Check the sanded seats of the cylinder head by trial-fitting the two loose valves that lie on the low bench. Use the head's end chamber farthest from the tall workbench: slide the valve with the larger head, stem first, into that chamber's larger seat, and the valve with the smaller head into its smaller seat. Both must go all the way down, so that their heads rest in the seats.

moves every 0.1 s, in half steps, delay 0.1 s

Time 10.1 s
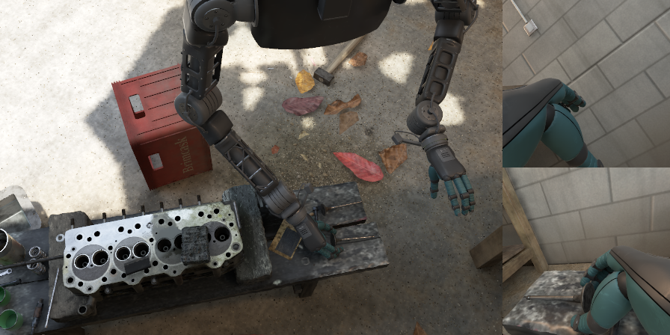C562 R562857373573568505515491402044t515518624i524576625m507576625r490540566e464778441 L621792376519571432481570568096t515512623i521394624m504394625r487393622e640761510

hold
hold
R503502503502500499500t499505500i500495500m499497501
R507500506m499496501
R509498507t499505500i500495500
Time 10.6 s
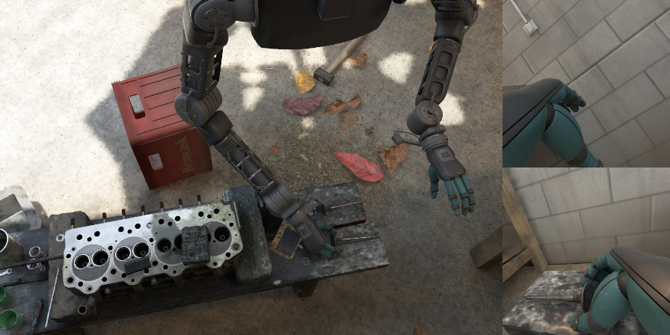C562 R562857373573568505515491402040t515520625i524574625m507575625r490540566e464778441 L621792376519571432481570568096t515512623i521394624m504394625r487393622e640761510

R510498509t500505500i500495500m500495500
R507498508t500504500i500495500m500494500
R503498503t500504500i500495500m500494500
Rt500505500i500495500m500494500
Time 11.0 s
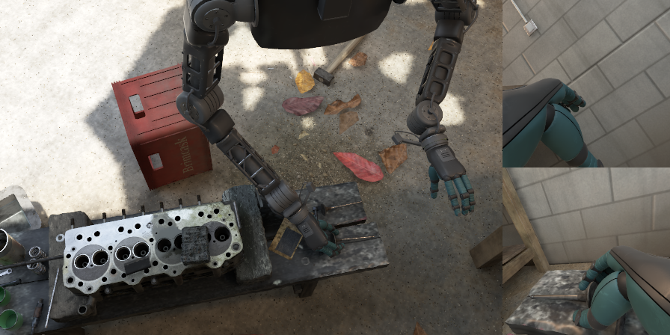C562 R563857374573568505515492402029t515525625i524568625m507570626r490540566e465779443 L621792376519571432481570568096t515512623i521394624m504394625r487393622e640761510

Rt500505500i500495500m500494500
Rt500505500i500495500m500494500
Rt500505500i500495500m500494500
Rt500505500i500495500m500494500
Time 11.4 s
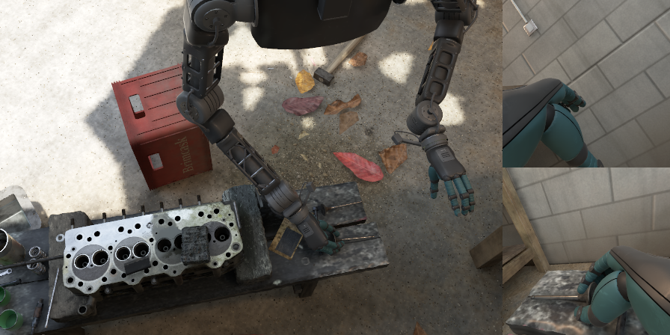C562 R563857374573568506515492402016t515531625i524561625m507562626r490540566e465779443 L621792376519571432481570568096t515512623i521394624m504394625r487393622e640761510

Rt500505498i499498499m500497498
Rt501516494i498494497m499492495r500500498
Rt502524490i498490496m499489494r500500497
Rt503522490i498489496m499489495r500500497
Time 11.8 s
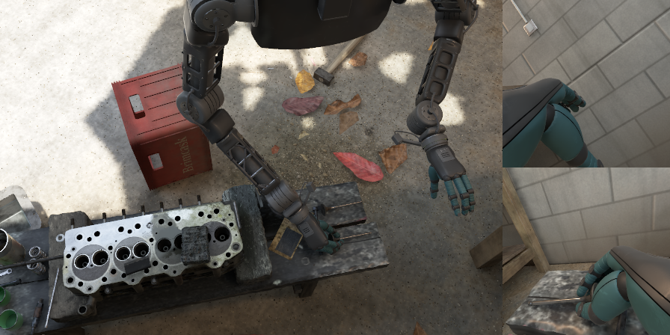C562 R563857374573568506515492402003t515539622i523557624m506556623r490540565e465779443 L621792376519571432481570568096t515512623i521394624m504394625r487393622e640761510

Rt502513495i499492497m500495499r500500497
Rt502512496m500497500r500500497
Rr500500497
Rm499496498r500501497
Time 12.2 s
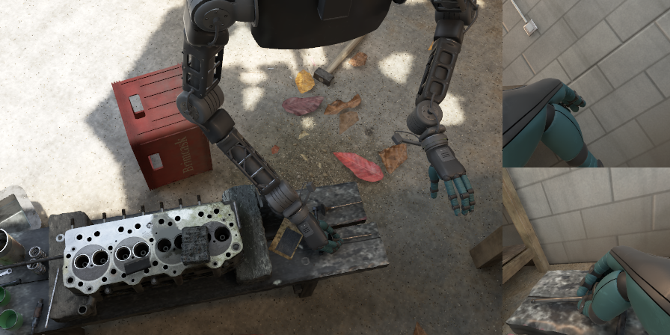C562 R563857374573568505515492402001t515539622i523556624m506555624r490540561e465779443 L621792376519571432481570568096t515512623i521394624m504394625r487393622e640761510

hold
Ri499492498m499494498r500501497
R500494500
R500484500
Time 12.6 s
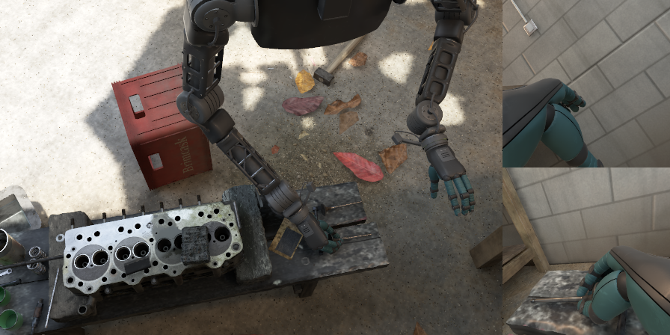C562 R563857374573568506515492402001t515539623i523556624m506555624r490542557e465779443 L621792376519571432481570568096t515512623i521394624m504394625r487393622e640761510

R497466499i498492497m500496498r500501499
R494446500t502512496
R491432499
R491424499t503514495i498491496m500495498
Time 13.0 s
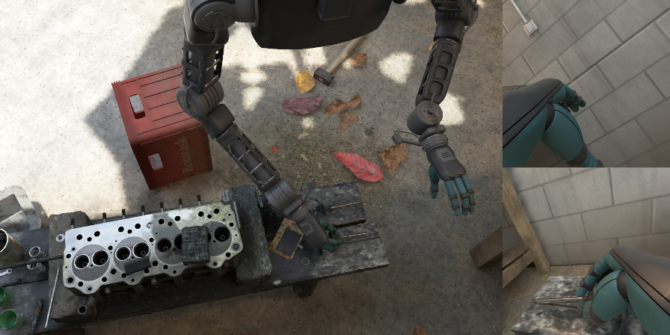C562 R563851374573568506515492401001t514539623i523555625m506555624r490543556e464779449 L621792376519571432481570568096t515512623i521394624m504394625r487393622e640761510

R493438498t503516494
R496466500i499490496m500495498
Rt504516494
hold
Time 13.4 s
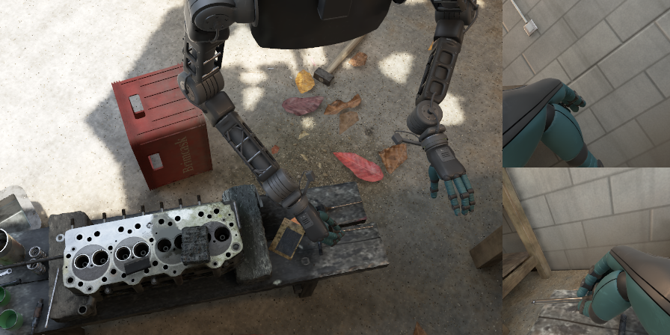C562 R561839374573568505515492401001t514539623i523555624m506555624r490543556e465779458 L621792376519571432481570568096t515512623i521394624m504394625r487393622e640761510

hold
R479476495497498503500t503515495i497490496
R457452489493496509500
R433430483490496512500
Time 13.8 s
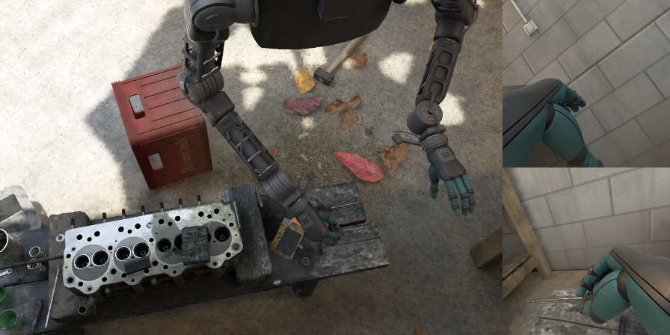C562 R559836373572569505516491402001t515539623i523555624m506555624r490543556e462778460 L621792376519571432481570568096t515512623i521394624m504394625r487393622e640761510

R426422481491496514500t503513495m500496499
R424418480489496515500
R424416480489496515500
R424416480489496515500t504512496i499491496m499496499
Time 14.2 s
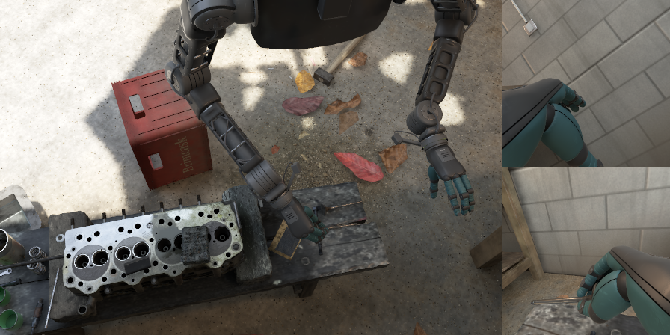C562 R543821369565576501519485403001t514539623i523555624m507555624r490543556e451774463 L621792376519571432481570568096t515512623i521394624m504394625r487393622e640761510

R424416480489496515500m499497499
R422420481489496515500t504511496
R419422480489496515500t503511496
R416426481489496517500
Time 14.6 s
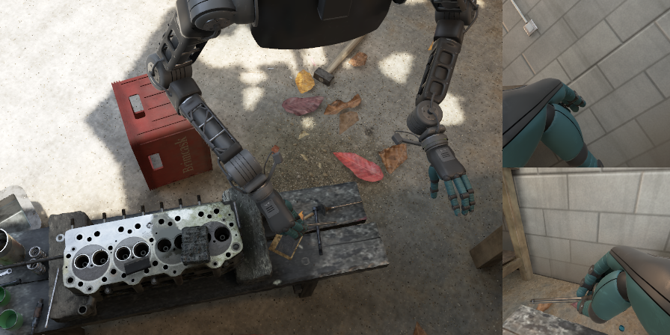C562 R527805365556583496524480405002t515539623i523555624m506555625r490543556e438769462 L621792376519571432481570568096t515512623i521394624m504394625r487393622e640761510

R413430480489496517500
R409438480488494520500
R402446480486494520500
R398456481486496520500e430432501
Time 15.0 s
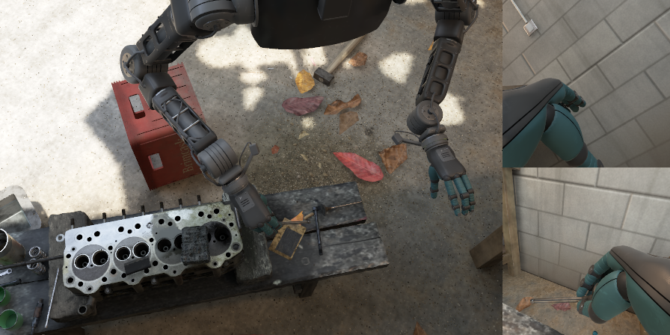C562 R508791361545589491530476408002t515539623i523555624m506555625r490543556e422757459 L621792376519571432481570568096t515512623i521394624m504394625r487393622e640761510

R397464482485496521500
R395472485485494521500
R393478483485494521500t503512496i498490496m500496498
R390486482485496523500
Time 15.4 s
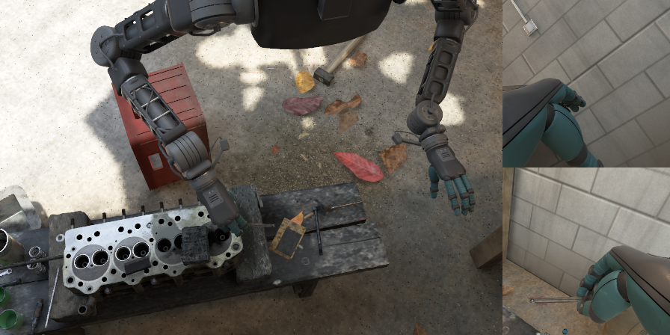C562 R489785357534593484536471411002t515539623i523555624m506555625r490543556e413746461 L621792376519571432481570568096t515512623i521394624m504394625r487393622e640761510

R390490482485496523500
R393492483485494523500e480452527
R390490482485494521500t503513495i498489495e501486536
R388490483483496522500e519518544 L500500500
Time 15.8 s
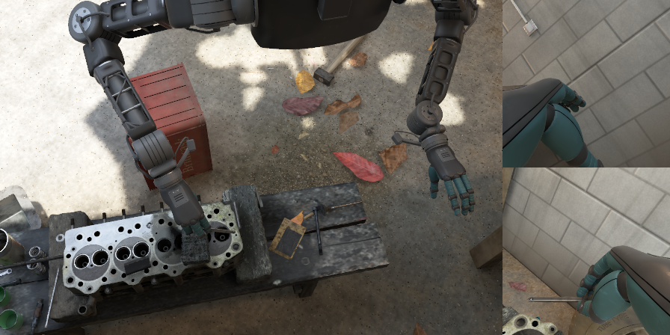C562 R464782353518595474545468416001t515539623i523555624m506554624r490543556e406732467 L621792376519571432481570568096t515512623i521394624m504394625r487393622e640761510

R389492485483496524500e529538542
R390496487483494524500e527534532
R389500489483494524500t503513496m500498500e520522524
R386506494482494526500e526528522
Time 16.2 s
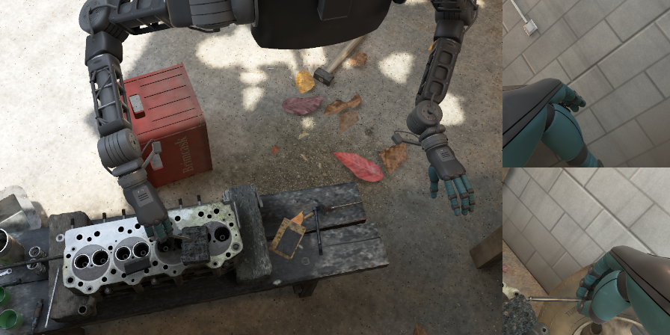C562 R443781350506593465551467421001t515538623i524554624m506554624r490543556e410737473 L621792376519571432481570568096t515512623i521394624m504394625r487393622e640761510

R386510499482494526500e527530520
R391518506482494526500
R394524509482494526500t503511497i498491497m500499500
R400528513482496526500t503510497i498492497m499500500
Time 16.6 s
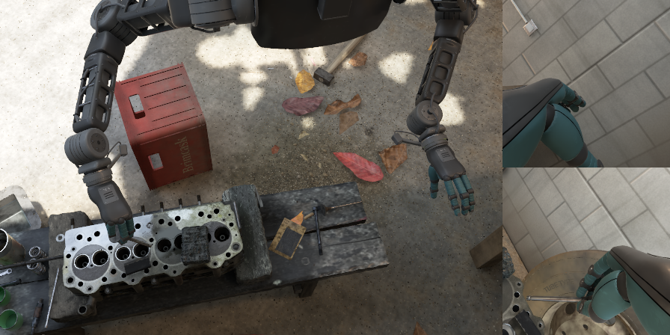C562 R417783350490588453561468428001t515538623i524554624m507554625r490543556e416743477 L621792376519571432481570568096t515512623i521394624m504394625r487393622e640761510

R411526513483496524500t503509497i498493497
R430524514488496518500t502507498i498494498
R447522512491496514500t502506498i498495498
R459518510494498511500e509512501
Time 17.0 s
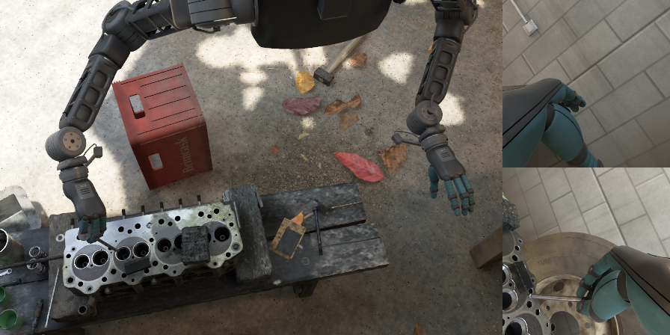C562 R402788353481581444567470433002t515538624i524555624m506555625r490543556e420748478 L621792376519571432481570568096t515512623i521394624m504394625r487393622e640761510

R471512507495500508500m501500500e504506500
R482506505498500505500
Ri499494498
Rt501508498i499493498m500498500
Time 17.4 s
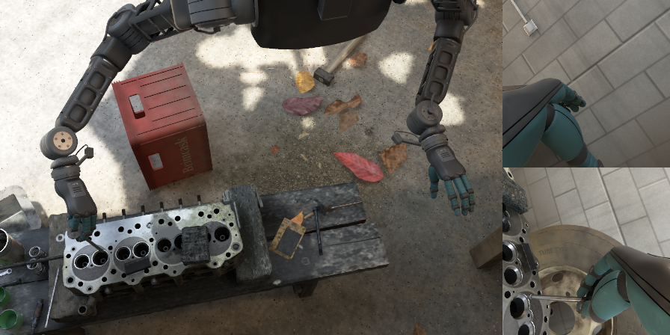C562 R395791354477578441570471434003t515538624i523555624m507555625r490543556e421750478 L621792376519571432481570568096t515512623i521394624m504394625r487393622e640761510

hold
Rm499496498
R500506500499500503500t502506498i499494498m499497498
R501514497495502508500t502504499i500496499m500499499
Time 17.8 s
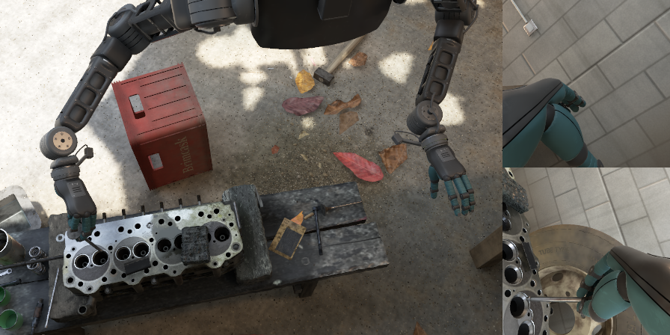C562 R395791354476577441570472434002t515538624i523555625m506554625r490543556e421750478 L621792376519571432481570568096t515512623i521394624m504394625r487393622e640761510

R503524497494502511500t501503499i500497499m500501500r500500501
R505532496494502513500r500499502
R503538497495502510500t500503499i499498499r500499503
R501540497496502506500t501504499
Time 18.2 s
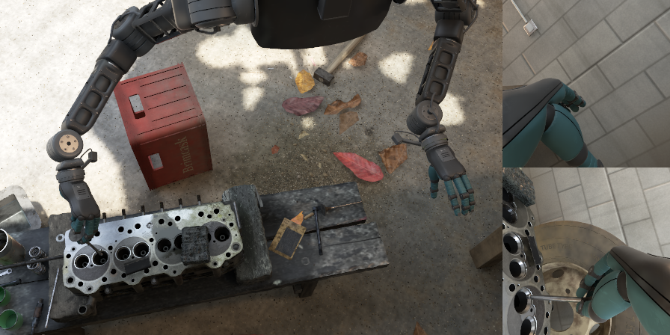C562 R396796353470573439571475435003t515537624i523555625m506555625r490542557e425754478 L621792376519571432481570568096t515512623i521394624m504394625r487393622e640761510

R499534498t501505499i499497499m500499500
R500526500t501506498m500498499
R498516501i500496498r500500499
hold
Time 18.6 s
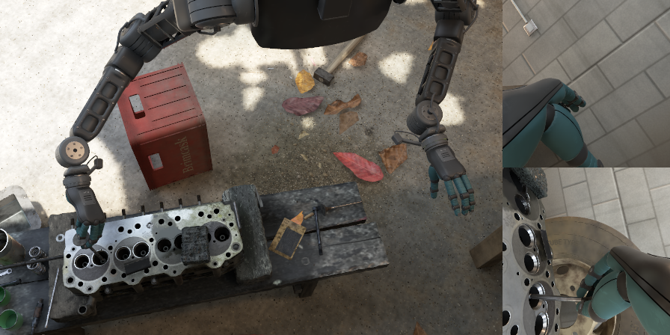C562 R396802353469572438571475435003t515537624i523556625m506555625r490542559e428757476 L621792376519571432481570568096t515512623i521394624m504394625r487393622e640761510

Ri499495499
R500500500t501508498i499494498m500497499r500501499
Rt501509497i499493498
R500500500501500502500t501509498i499494498r500501498
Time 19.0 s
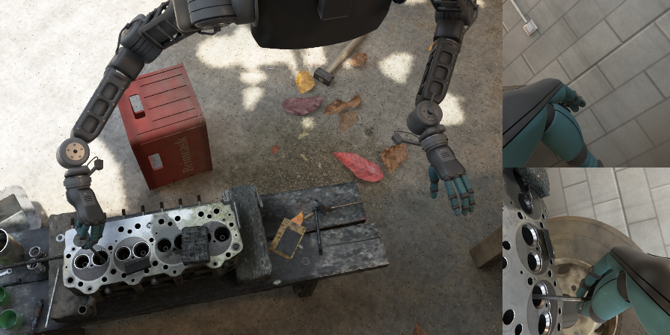C562 R396803353469572438571475435002t515537624i524555625m506554624r490542557e428757476 L621792376519571432481570568096t515512623i521394624m504394625r487393622e640761510

R503502501500502504500t501507498i499495498m500499500
R503506501498502505500t501506498
R503510501497500503500t501505499i499497499m499500500r500500501
R502508499t501504499i499498499r500499502
